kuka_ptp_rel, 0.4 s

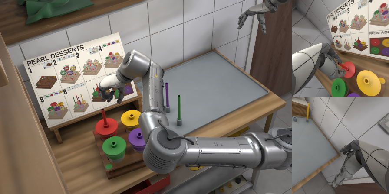R joints 74 68 -41 86 -97 80 -167, 674 -272 246, 0 0 -100, 94 34 0, 104, tips 9 -10 133, 25 112 135, 6 113 135, -11 113 131. L joints 95 92 -83 106 71 -84 80, 640 529 262, 2 3 -100, -71 -70 -3, 14, tips 15 -30 134, 17 -72 136, 6 -47 80, -11 -44 71. Torso joints 576. Base. Camera -228 864 1112, 64 -36 -68, -55 -83 -8

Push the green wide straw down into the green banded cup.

L: PTP_REL {A1 1.81, A2 -2.62, A3 2.42, A4 11.66, A5 1.83, A6 -7.03, A7 11.56}
